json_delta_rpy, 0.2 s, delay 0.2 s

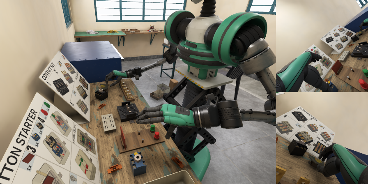R 485 -288 42, 71 -1 -71, 70 -9 71, 19, tips 15 30 125, 24 64 125, 6 63 125, -10 40 62, -22 40 57. L 424 303 157, 45 -31 -84, -69 48 -54, 96, tips 15 12 123, 21 -106 124, 4 -106 125, -13 -107 122, -28 -104 102. Base. Camera 607 627 504, -30 -81 -50, -94 33 2

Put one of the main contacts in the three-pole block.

{"right": {"position": {"x": -0.4, "y": 0.1, "z": 0.4}, "grip": 0.19, "ring": {"ring_x": 0.0, "ring_y": 0.0, "ring_z": 1.2}, "little": {"little_x": 0.9, "little_y": -0.2, "little_z": 1.0}}}
